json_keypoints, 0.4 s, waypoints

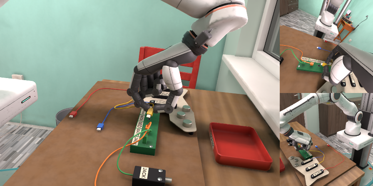R 610 15 824, -1 -13 -99, -96 29 -3, 0, tips 24 51 154, 26 80 156, 9 64 89, -14 60 80, -31 59 72. Base. Camera 645 -515 1106, -12 91 -40, 99 15 6
{"arm": {"points": [611.6, 30.9, 943.2, 619.6, 11.8, 824.6, 600.4, 17.7, 824.0], "thumb": [24.1, 50.6, 153.7], "index": [25.8, 80.4, 156.3], "middle": [9.1, 63.5, 88.9], "ring": [-14.4, 60.4, 79.7], "little": [-31.1, 59.0, 72.4]}, "base": [0.0, 0.0, 0.000]}

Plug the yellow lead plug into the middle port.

{"arm": {"points": [592.9, 7.9, 952.7, 613.5, 12.9, 834.1, 595.9, 22.2, 833.1], "thumb": [25.5, 57.7, 150.5], "index": [26.9, 72.8, 152.7], "middle": [9.1, 63.5, 88.8], "ring": [-14.5, 61.4, 79.1], "little": [-30.3, 58.7, 72.8]}, "base": [-0.1, 0.0, 0.000]}
